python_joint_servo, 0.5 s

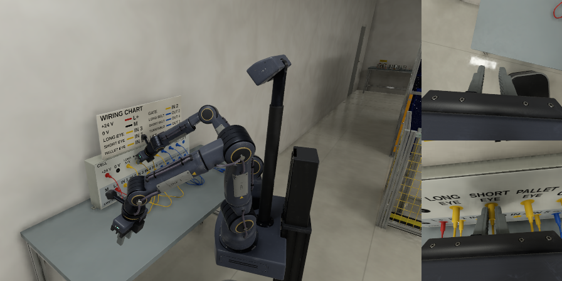R joints -9 47 -5 78 -74 31 77, 710 -230 194, 67 -25 -70, -35 -94 0, 11. L joints 33 1 3 106 -3 47 -43, 407 409 254, 37 -8 -93, -20 -98 0, 26. Torso joints 531. Base. Camera -48 1029 890, 24 -90 -37, -96 -27 2
right.servo_j([-0.154, 0.814, -0.095, 1.363, -1.291, 0.536, 1.352])
right.gripper.move(0.011)
left.servo_j([0.568, 0.017, 0.058, 1.855, -0.054, 0.814, -0.754])
left.gripper.move(0.026)
torso.move(0.531)
base.move(0.000, 0.000, 0.000)

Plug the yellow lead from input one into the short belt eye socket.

right.servo_j([-0.164, 0.812, -0.114, 1.373, -1.318, 0.522, 1.386])
right.gripper.move(0.026)
left.servo_j([0.569, 0.014, 0.057, 1.857, -0.052, 0.815, -0.757])
